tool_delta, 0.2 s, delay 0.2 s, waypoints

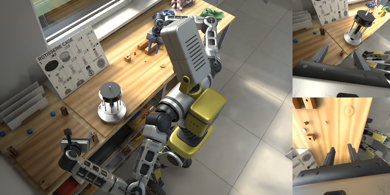R 117 1079 1149, -11 98 -16, 89 2 -46, 40. L -239 1024 508, -1 57 82, 100 0 0, 80. Base. Camera 1276, 5 81 58, 100 -7 0

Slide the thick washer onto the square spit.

R596522515501497506500 L500500500499500500500 B500500500
